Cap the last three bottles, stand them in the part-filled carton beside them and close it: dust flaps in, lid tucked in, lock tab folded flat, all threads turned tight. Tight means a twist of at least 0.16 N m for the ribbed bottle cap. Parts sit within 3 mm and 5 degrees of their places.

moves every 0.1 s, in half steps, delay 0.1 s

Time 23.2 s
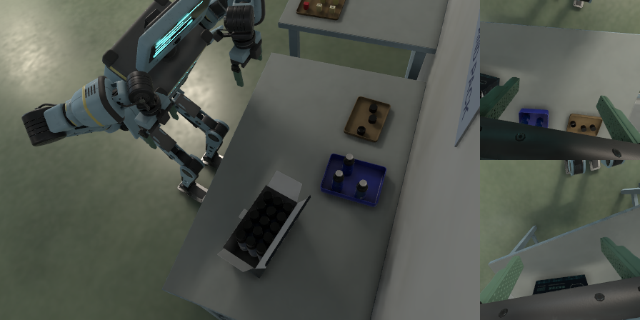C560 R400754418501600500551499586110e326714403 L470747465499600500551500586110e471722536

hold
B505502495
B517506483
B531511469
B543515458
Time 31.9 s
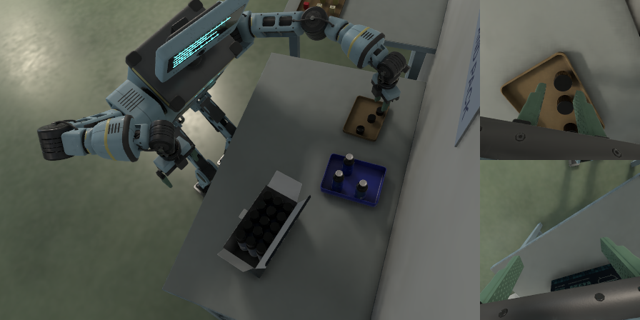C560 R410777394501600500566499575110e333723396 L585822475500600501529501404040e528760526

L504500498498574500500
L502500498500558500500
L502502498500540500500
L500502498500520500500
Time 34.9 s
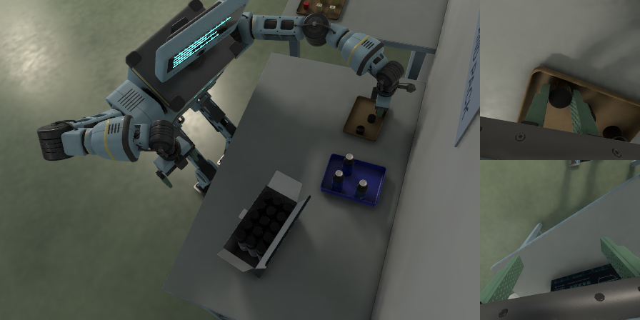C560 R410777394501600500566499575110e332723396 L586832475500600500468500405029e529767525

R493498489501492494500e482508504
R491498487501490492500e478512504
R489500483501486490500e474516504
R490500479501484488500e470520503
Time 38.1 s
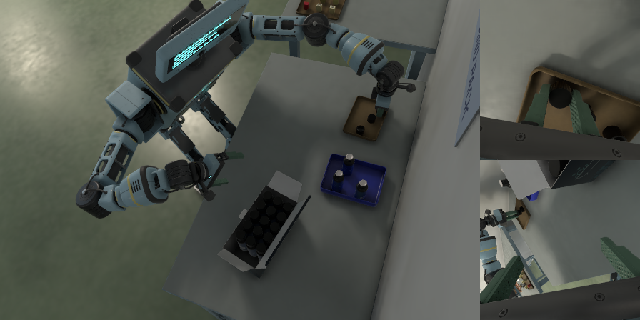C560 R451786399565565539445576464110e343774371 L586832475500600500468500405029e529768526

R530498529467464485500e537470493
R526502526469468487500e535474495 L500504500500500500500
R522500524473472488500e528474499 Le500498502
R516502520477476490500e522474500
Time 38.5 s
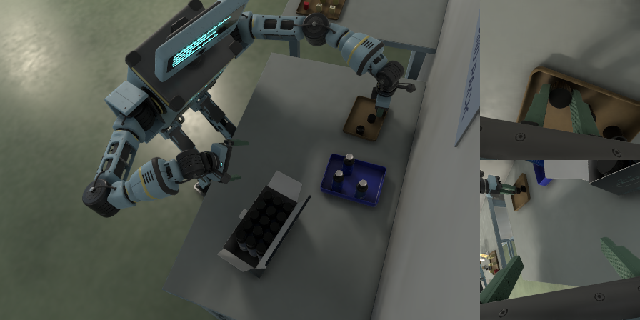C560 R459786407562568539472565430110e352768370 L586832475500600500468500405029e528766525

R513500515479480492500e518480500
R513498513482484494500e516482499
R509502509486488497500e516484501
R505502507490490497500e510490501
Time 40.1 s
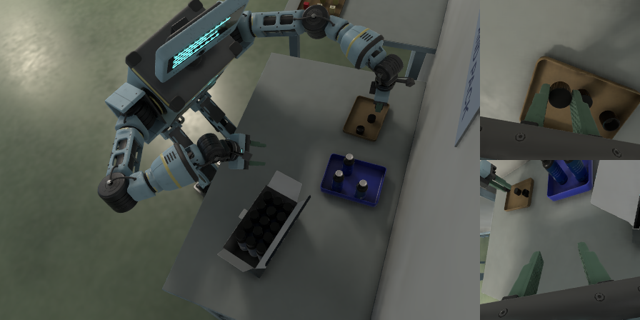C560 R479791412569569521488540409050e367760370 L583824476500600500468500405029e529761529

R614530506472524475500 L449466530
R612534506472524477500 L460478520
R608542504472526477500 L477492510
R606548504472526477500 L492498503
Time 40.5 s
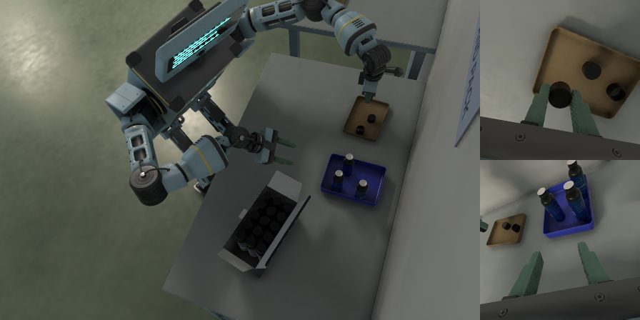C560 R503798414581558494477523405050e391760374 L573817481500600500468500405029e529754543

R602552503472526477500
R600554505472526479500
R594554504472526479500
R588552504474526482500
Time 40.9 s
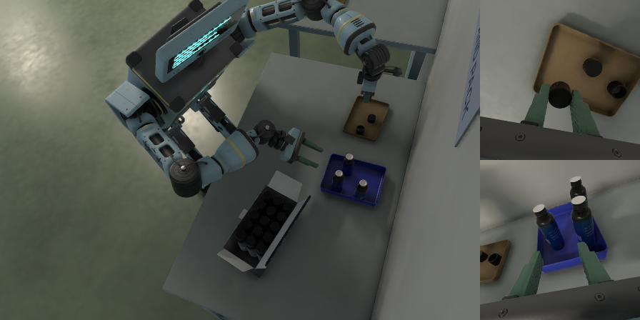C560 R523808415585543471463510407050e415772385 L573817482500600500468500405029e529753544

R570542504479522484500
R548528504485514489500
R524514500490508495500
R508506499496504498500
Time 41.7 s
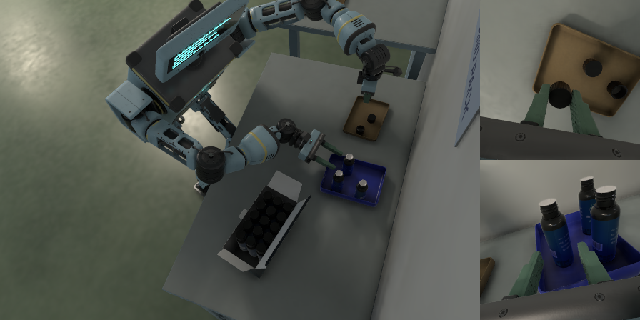C560 R539817416583526451449500414050e431784402 L573817482500600500468500405029e529753544

R523510490
R529510487e511500517
R534506483
R534502481
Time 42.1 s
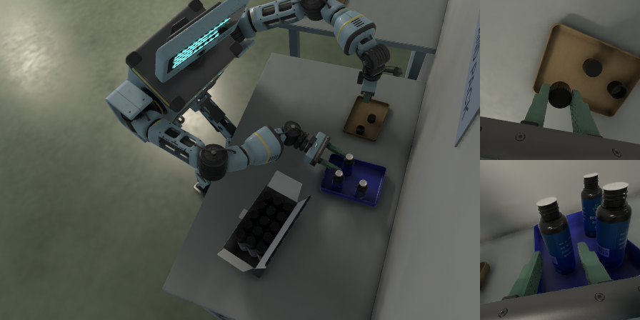C560 R545819413583526451449500414050e433785404 L573817482500600500468500405029e529753544

R532504483
R530500481
R523500486
R515500491
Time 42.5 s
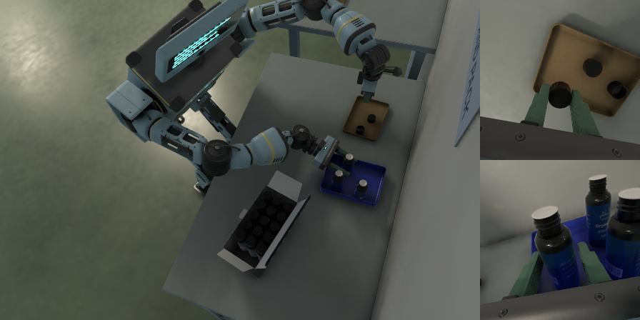C560 R551819410583526451449500414050e436786409 L573817482500600500468500405029e529753544

R508500497
hold
hold
R498500498500500500483
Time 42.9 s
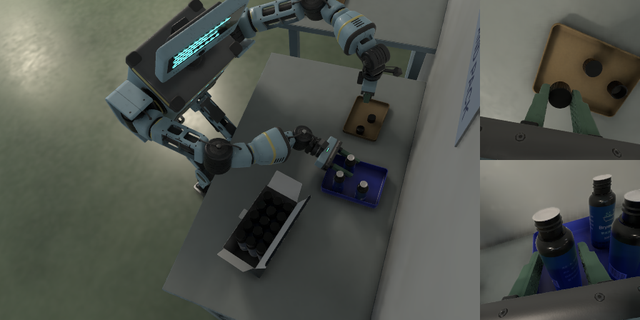C560 R553819409583526451449500414050e437786411 L573817482500600500468500405029e529753544

hold
R500500500
hold
hold
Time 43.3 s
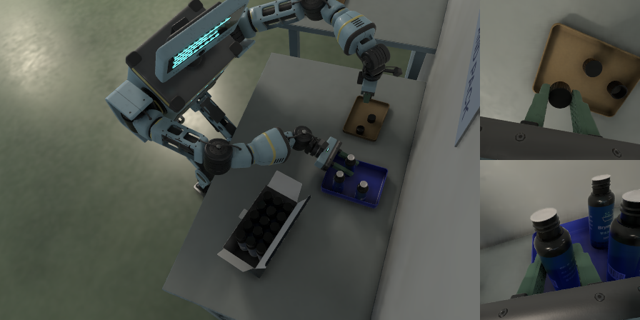C560 R553819408583526451449500414036e437786411 L573817482500600500468500405029e529753544

R500500500500500500496
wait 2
R500490500 L484494495500502500500
R500476500 L465486487500506500500
R498458502500498500500 L440476478500510500500e499494514
R491448505500496500500 L418468471500512500500
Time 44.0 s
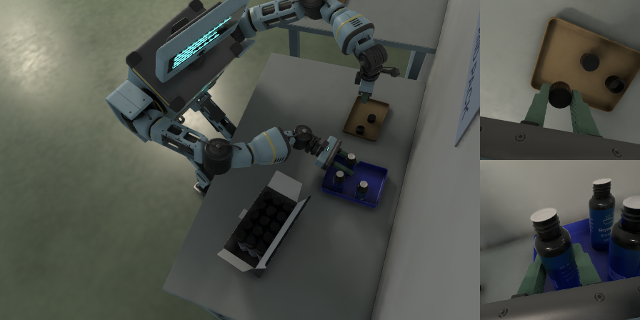C560 R553817408583526451449500414036e437785410 L569816480500600500466500406029e528752545

R475450514500490500500 L405462463500514500500
R458460524502484502500 L399458461500516500500
R441470535502478502500 L397458461502516502500
R430476544500474502500e445468437 L397460461502516502500e494484479
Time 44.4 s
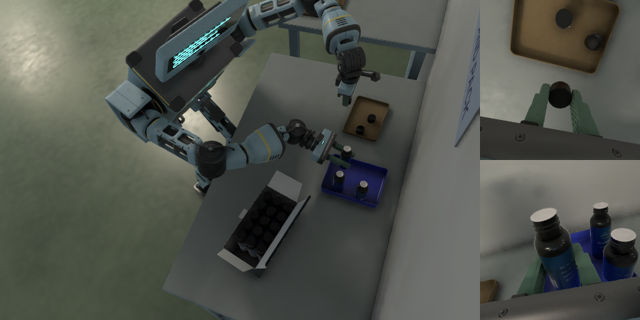C560 R549808411585526455454500411036e432778402 L552809474501600500458500409029e527748546

R424480545500470500500e443470439 L397460461500516500500e494486475
R423482547502470500500 L399460461500516500500e489478467
R421488547502470500500 L399460461500516502500e484470460
R421490547500470500500 L397460461500516502500e488484455
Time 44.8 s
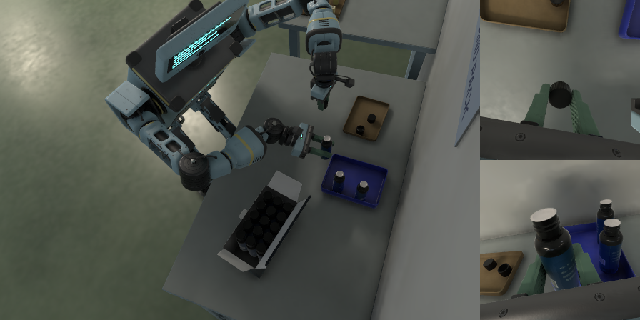C560 R532803421593528476475500403036e420772389 L527799464501600500446501416029e525743541

R421504547500470500500 L399460461500516500500e486488451
R423512547500470500500 L399460461500516500500
R421518549502470500500 L401464461500514502500
R419516547502470498500 L407470465500514502500
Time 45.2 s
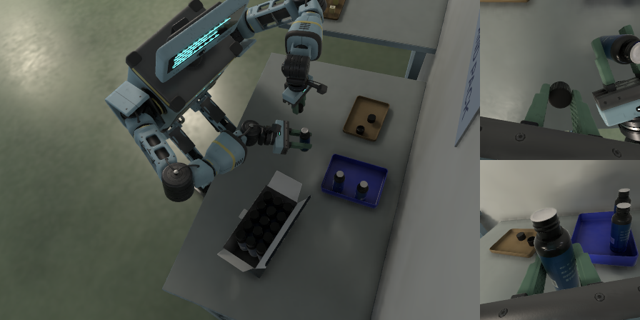C560 R515803431596528497497500400036e408771380 L505790455501600500436500423029e521739530

R424518545500472498500 L422486471500512500500
R430518542500474498500 L442504477500508500500
R447514533500480498500 L467514487
R466508521500486500500 L484516495
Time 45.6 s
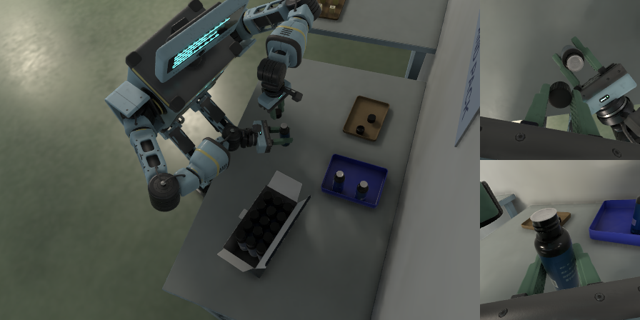C560 R498807441595526517518500402036e396775374 L487786448501600500430501429029e516735519

R485504511 L494510497
R496502504500498500500 L500504500
hold
hold
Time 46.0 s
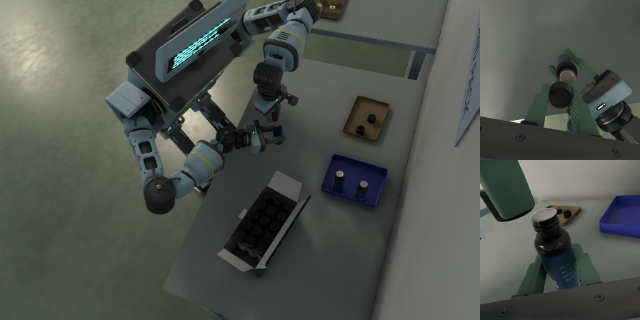C560 R493808444594526523524500403036e393777373 L485789447500600500429500429029e516736518

hold
L500500498
L502500496
L503502494
L503502492
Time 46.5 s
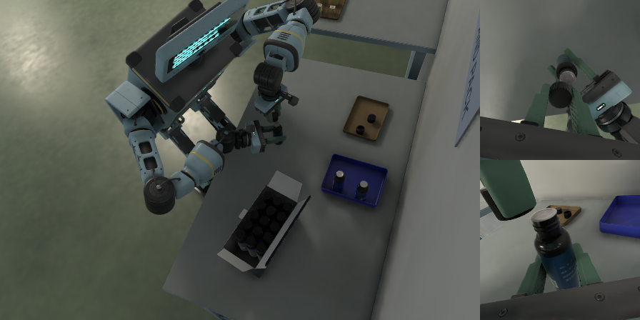C560 R493808444594526523524500403036e393777373 L485789447500600500429500429029e516736518

L505502490
L505502490
L503502490
L503502492
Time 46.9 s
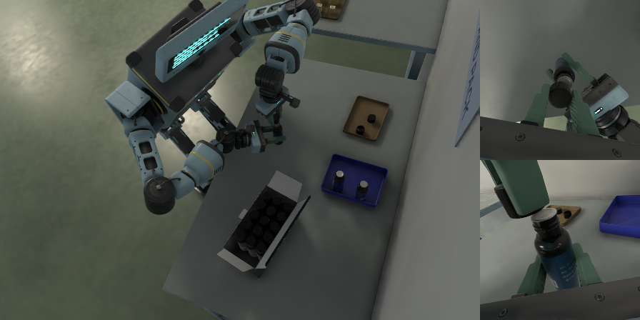C560 R493808444594526523524500403036e393777373 L486789445500600500430500429029e515736516

L503504492
L503504492
L503506494
L502508498
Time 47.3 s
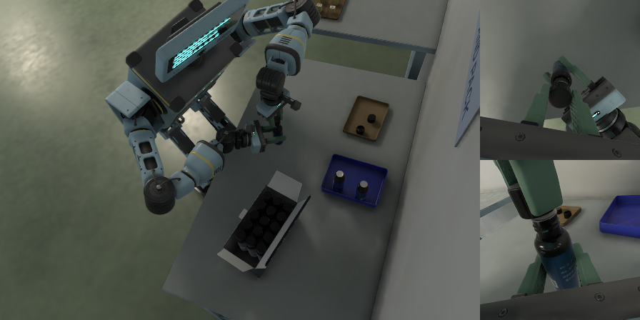C560 R493808444594526523524500403036e393777373 L487790443500600500429500429029e515737515

L500510500
L500510500
L500510500
L500510500
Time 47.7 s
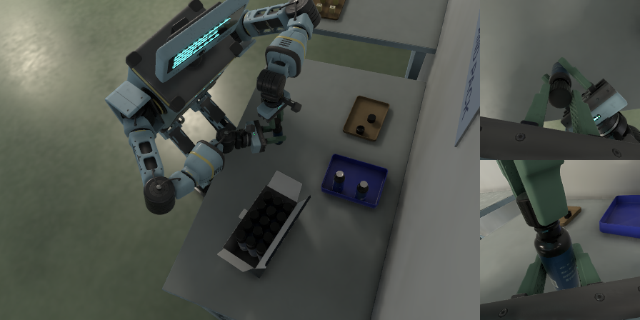C560 R493808444594526523524500403036e393777373 L487792443500600500429500429029e516738514

L500510500e500498502
L500510500
L500508500
L500510500
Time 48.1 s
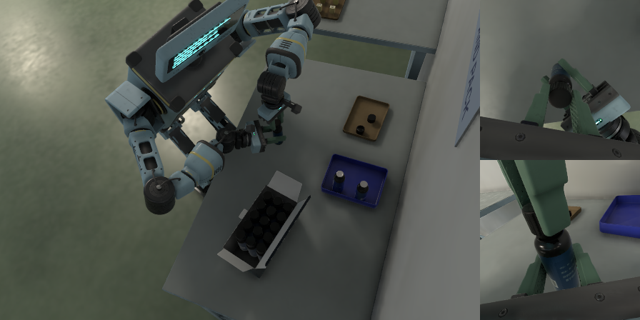C560 R493808444594526523524500403036e393777373 L487794443500600500429500429029e516738514

L502508500
R500498500 L500500500500500500500
hold
hold
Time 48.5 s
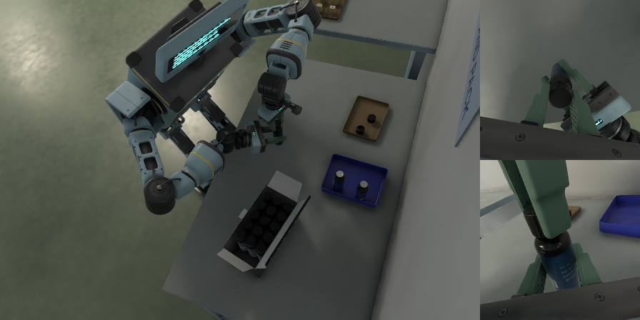C560 R493808444594526523524500403036e393777373 L487795443499600500429500429029e516739514

hold
R500500500
hold
L500500500500502500500
L500502500500524500500
L500502500500552500500
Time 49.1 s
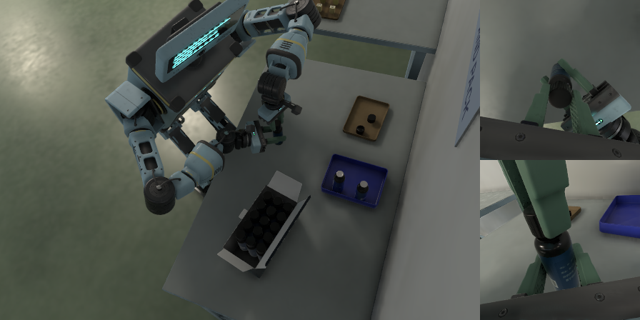C560 R493808444594526523524500403036e393777373 L487795443500600500429500430029e516739514

L500502502500578500500
L500502502500596500500
L500502500500602500500e508520497
L500502500500604500500
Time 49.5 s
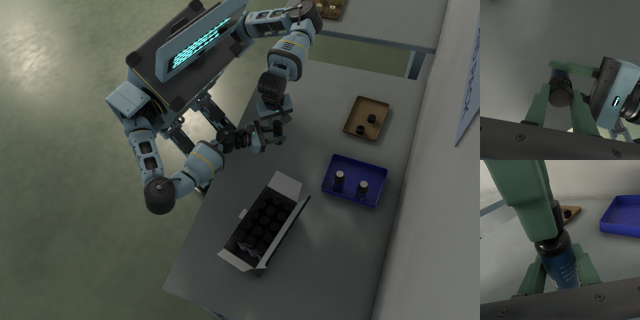C560 R493808444594526523524500403036e393777373 L487795443499600500401499486029e518743514

L498502500500604500500
L500502500500604500500
L500502500500604500500e504516496
L500502500500604498500
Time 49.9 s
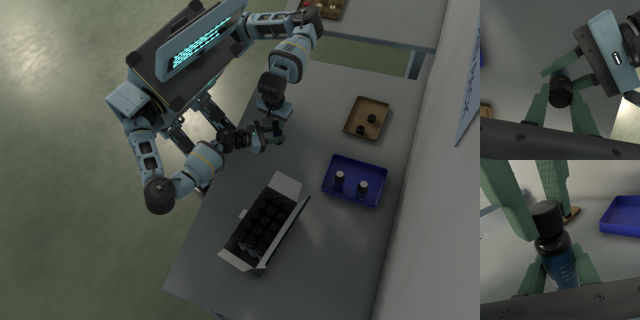C560 R493808444594526523524500403036e393777373 L487795443499600500415500552029e519748513

L498502500500604498500
L498502500502606500500
L500502500502606500500
L500502502500604500500e502514496
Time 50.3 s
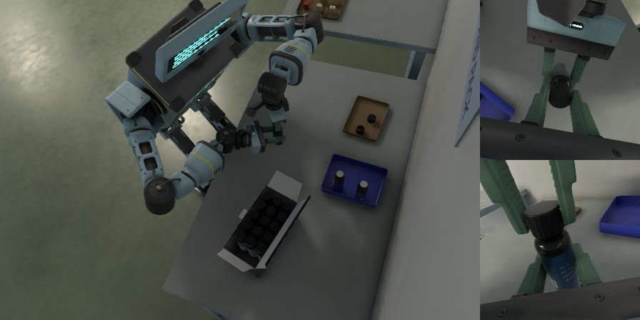C560 R493808444594525523524500403036e393777373 L487795443499600500487500599029e520752511

L500502502500604498500
L500502502500604498500
L500502500502604498500
L500502500502604498500e498492500
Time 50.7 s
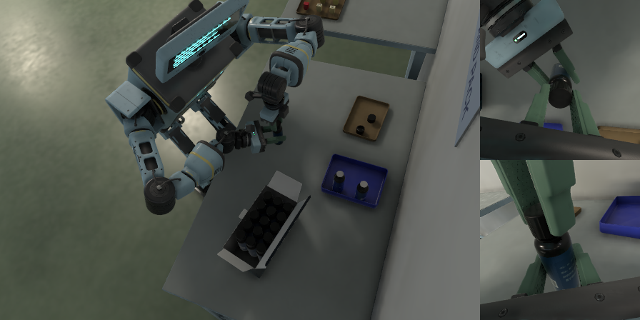C560 R493808444594525523524499403036e393777373 L487795443500600500553500585029e521755511

L500502500500604500500e498484504
L500502502500602498500
L500502502500590498500
L500502500500572498500
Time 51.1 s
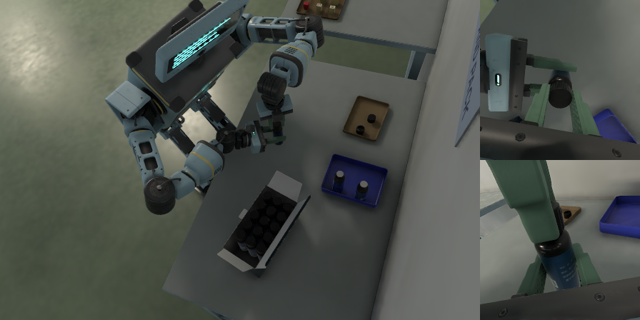C560 R493808444594526523524499403036e393777373 L487795443500600500598500522029e521755510

L500502500500542498500
hold
L500502500500502500500
hold
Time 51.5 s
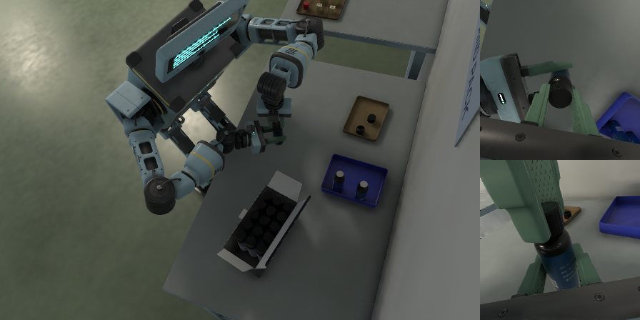C560 R493808444594526523524499403036e393777373 L487795443500600500599500488029e521757510

hold
L500500502500500498510
L500502502500500498508
hold
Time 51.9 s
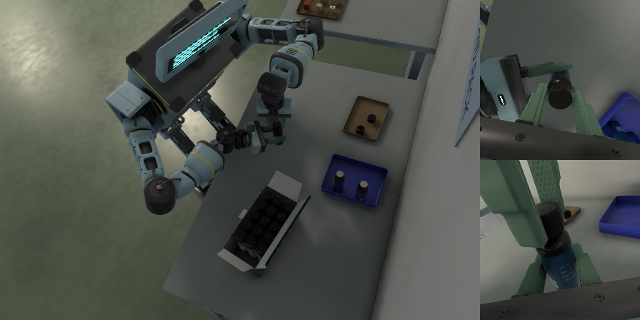C560 R493808444594526523524500403036e393777373 L487795443500600500599500487039e521757510

hold
L500498500500496500500
L500496500500474500500
L500494500500448500500e498484504
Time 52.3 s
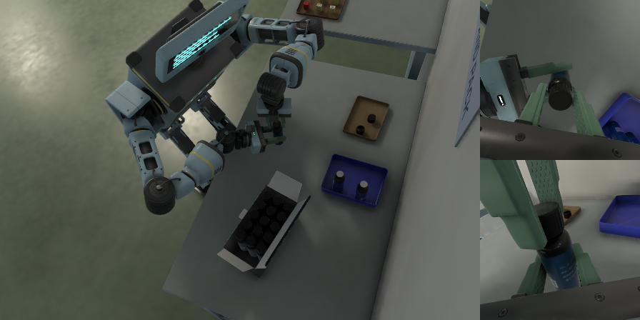C560 R493808444594526523524500403036e393777373 L487795443500600500599500488037e521757510

L500494500498422500500
L500496500498406500500
L500496500500398500500
L500494500500396500500e495474508
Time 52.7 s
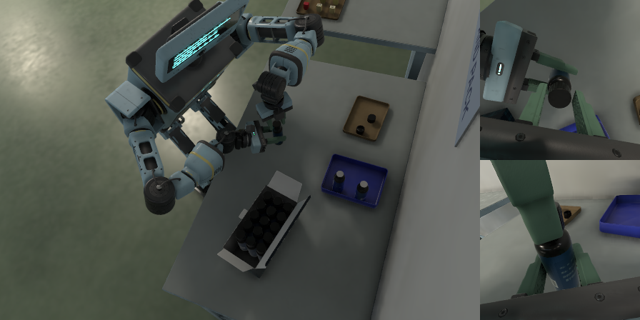C560 R493808444594526523524500403036e393777373 L487794443500600500587500550037e520754511

L498494500498398500500
L500494500498398500500
L500498500500396502500
L500500500500396502500
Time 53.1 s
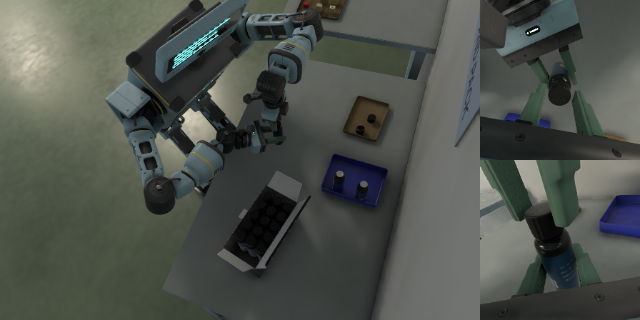C560 R493808444594526523524500403036e393777373 L487793443500600500536500593037e519749512

L500500500498396500500e493474507
L500498500498396500500
L500498500500398500500
L500500500500398500500
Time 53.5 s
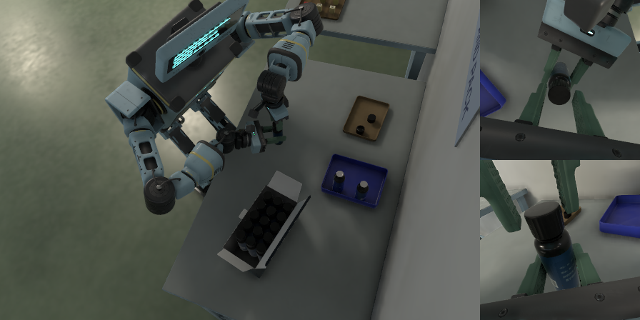C560 R493808444594526523524500403036e393777373 L487793443500600500459500591037e518745513

L500500500498396500500e491476505
L500500500498396500500
L500500500500398500500
L500500500500398500500e488474505
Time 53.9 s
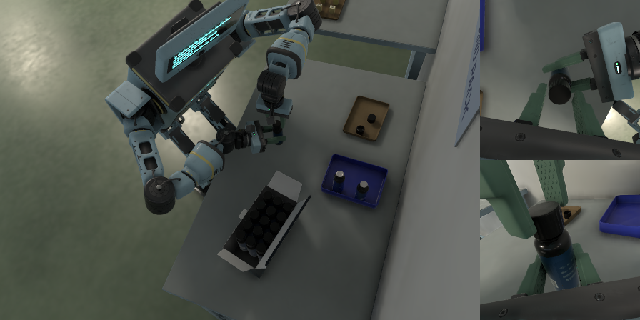C560 R493808444594526523524500403036e393777373 L487793443500600500403500526037e517740514

L500500500498398500500
L500500500498398500500
L500500500500410500500e498496500
L500498500500428500490e504508498
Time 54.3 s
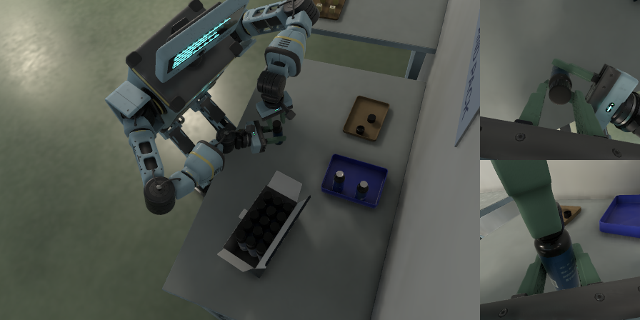C560 R493808444594526523524500403036e393777373 L487793443500600500412500452037e514735515

L500500500500458500500
L500500500500486500500
hold
L500500500500506500500
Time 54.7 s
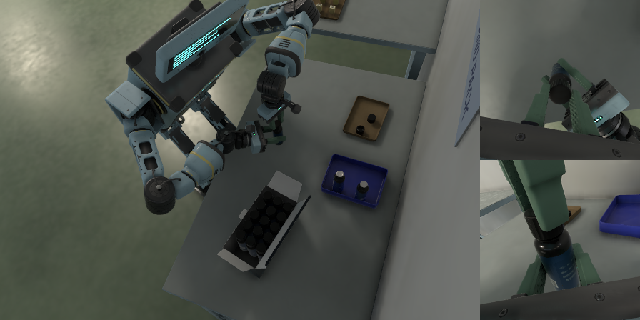C560 R493808444594526523524500403036e393777373 L487793443500600500428500431029e515736515

L500502500500540500500
L500502500500580500500
L500502500500598500500
L500500500502602500500
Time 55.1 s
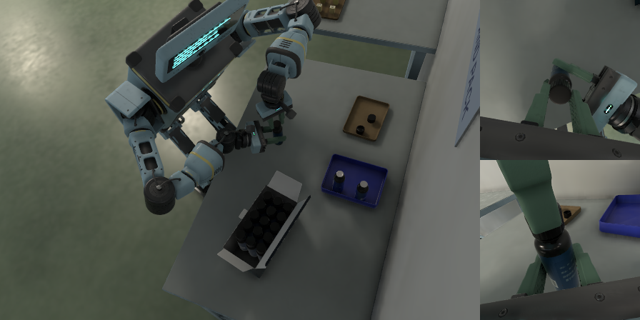C560 R493808444594526523524500403036e393777373 L487793443500600500406500465029e516739514

L500500500502602500500
L500502500500602500500
L500502500500604500500e506518497
L500502502502604500500
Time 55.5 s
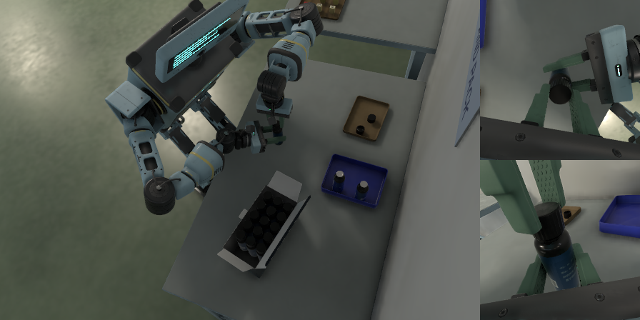C560 R493808444594526523524500403036e393777373 L487793443500600499409500541029e518745513

L498500500502604500500
L498502500500604500500
L498502500500602500500
L500502502502602498500e502512496
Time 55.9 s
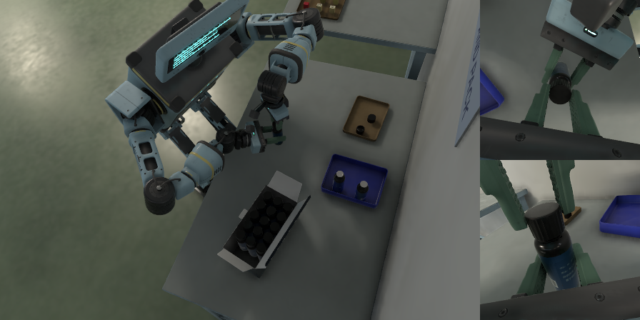C560 R493808444594526523524500403036e393777373 L487793443499600500464500593029e520749512

L500502500502602498500
L500502500502604500500
L500502502502604500500
L500502502502604500500e502514496
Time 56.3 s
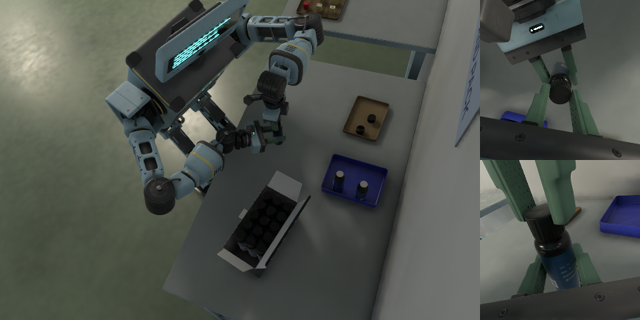C560 R493808444594526523524500403036e393777373 L487793443500600500540500591029e520753511

L498502502502602498500e498490502
L500502502502600498500
L500500502502590500500e500500500
L500502500502574500500
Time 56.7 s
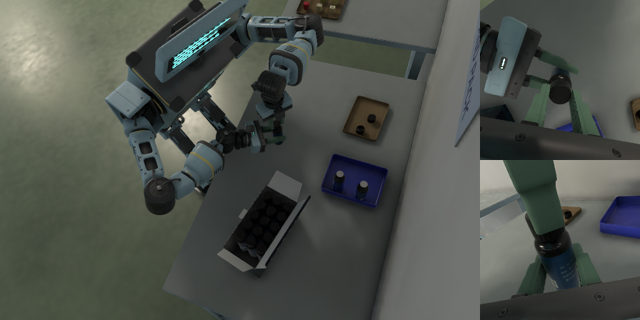C560 R493808444594525523524499403036e393778373 L487793443500600500592500538029e520754511

L500500502500558498500
L500502502500544498500
L500502502502526498500
hold
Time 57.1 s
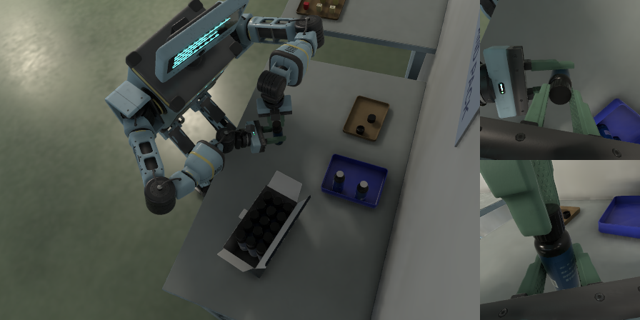C560 R493808444594526522523499403036e393777373 L487794443500600500600500501030e521755510

hold
hold
B503497493
B508492481
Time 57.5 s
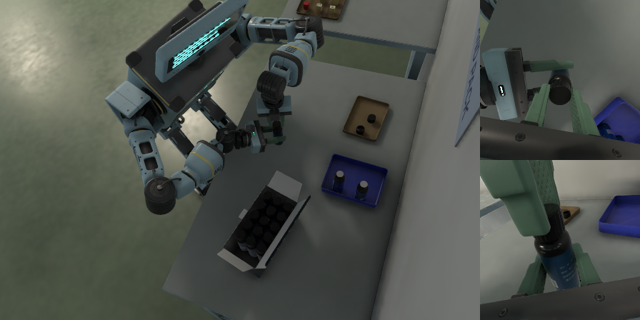C560 R493808444594526522523500403036e393777373 L487793443500600500600500499029e520755510

B514485466
B520478453
B524473443
B527470435
